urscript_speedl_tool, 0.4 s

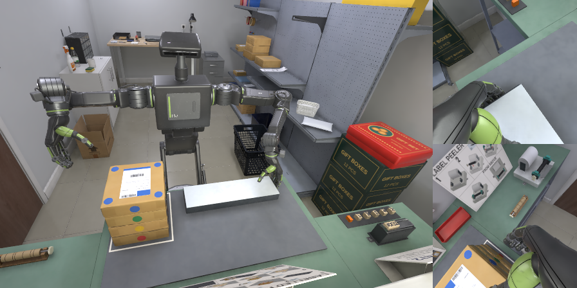R -428 457 559, 71 68 -17, -67 59 -45, 80, tips 15 -1 124, 21 94 125, 4 95 125, -13 95 121, -27 96 107. L 298 744 758, -43 83 -35, -87 -48 -8, 89, tips 15 0 124, 21 -104 123, 4 -104 124, -13 -102 120, -28 -96 106. Base. Camera 1612, 4 57 82, 100 -6 0

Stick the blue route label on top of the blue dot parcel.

speedl(in_tool([0.001, 0.005, 0.000, 0.00, 0.00, 0.00]), a=5) # right
rq_move(43) # right
set_thumb([0.000, 0.000, 0.000]) # right
set_index([0.000, 0.000, 0.000]) # right
set_middle([0.000, 0.000, 0.000]) # right
set_ring([0.000, 0.000, 0.000]) # right
set_little([0.000, 0.000, 0.000]) # right
speedl(in_tool([0.001, 0.016, 0.007, 0.00, 0.00, 0.00]), a=5) # left
rq_move(75) # left
set_thumb([0.000, 0.000, 0.000]) # left
set_index([-0.002, 0.020, 0.001]) # left
set_middle([0.002, 0.020, 0.001]) # left
set_ring([0.001, 0.015, 0.000]) # left
set_little([0.000, 0.000, 0.000]) # left
set_base([0.000, -0.001, -0.006])
